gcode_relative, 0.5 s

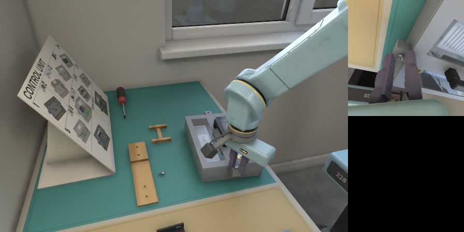R 484 -106 66, 0 0 -100, 50 -86 0, 16. Base. Camera 738 264 495, -21 -80 -57, -97 25 1

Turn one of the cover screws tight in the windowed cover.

G91 G1 X3.9 Y7.0 Z0.0 A0.1 B0.1 C59.0 S16.2
